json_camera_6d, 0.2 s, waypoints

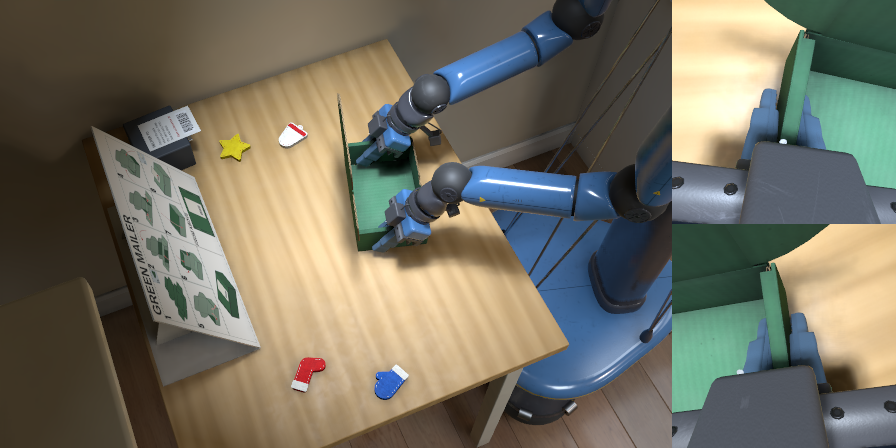R 59 -144 1758, -56 48 67, -13 -85 50, 14. L 88 35 1653, -55 49 68, -15 -85 50, 14. Base. Camera 1468, -3 -51 -86
{"right": {"position": [0.059, -0.144, 1.758], "rotation": [-0.819, -0.197, -0.538, -0.127, -0.854, 0.505], "gripper": 0.014}, "left": {"position": [0.088, 0.035, 1.653], "rotation": [-0.823, -0.174, -0.541, -0.148, -0.854, 0.499], "gripper": 0.014}, "base": [0.000, 0.000, 0.000]}

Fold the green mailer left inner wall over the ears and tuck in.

{"right": {"position": [0.058, -0.142, 1.760], "rotation": [-0.819, -0.197, -0.538, -0.127, -0.854, 0.505], "gripper": 0.044}, "left": {"position": [0.087, 0.037, 1.655], "rotation": [-0.823, -0.174, -0.541, -0.148, -0.854, 0.499], "gripper": 0.044}, "base": [-0.001, 0.000, 0.000]}
